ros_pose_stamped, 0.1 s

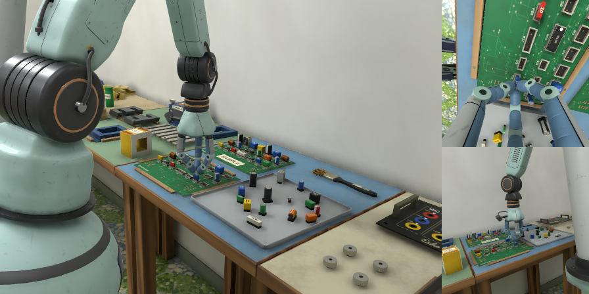R 311 199 46, 1 1 -100, 100 -8 1, 5, tips 0 -9 147, 10 5 147, -9 5 147. Base. Camera -108 -641 411, 48 82 -31, 87 -49 3
pose: {position: {x: 0.3109, y: 0.1988, z: 0.0455}, orientation: {x: 0.735, y: 0.678, z: 0.009, w: 0.000}}
gripper: {position: 0.0049}
thumb: {thumb_x: 0.0000, thumb_y: -0.0092, thumb_z: 0.1471}
index: {index_x: 0.0099, index_y: 0.0055, index_z: 0.1467}
middle: {middle_x: -0.0094, middle_y: 0.0053, middle_z: 0.1468}
base: {forward: 0.0000, left: 0.0000, turn_left: 0.000}

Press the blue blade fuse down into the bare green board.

pose: {position: {x: 0.3097, y: 0.2007, z: 0.0455}, orientation: {x: 0.660, y: 0.751, z: 0.000, w: -0.004}}
gripper: {position: 0.0000}
thumb: {thumb_x: 0.0000, thumb_y: -0.0047, thumb_z: 0.1470}
index: {index_x: 0.0049, index_y: 0.0035, index_z: 0.1467}
middle: {middle_x: -0.0044, middle_y: 0.0023, middle_z: 0.1468}
